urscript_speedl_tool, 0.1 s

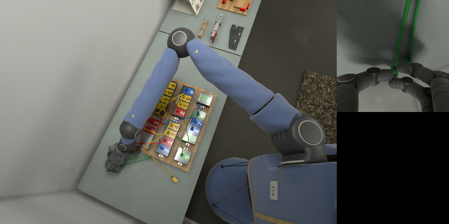R -388 1124 89, -57 78 -27, 18 -21 -96, 0, tips 0 -12 158, 15 17 162, -15 2 156. Base. Camera 2005, -5 95 32, 100 5 0

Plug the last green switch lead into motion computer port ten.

speedl(in_tool([-0.048, 0.011, -0.063, 0.00, 0.00, 0.00]), a=5)
rq_move(255)
set_thumb([0.000, 0.000, 0.000])
set_index([0.000, 0.000, 0.000])
set_middle([0.000, 0.000, 0.000])
set_base([0.000, 0.000, 0.00])
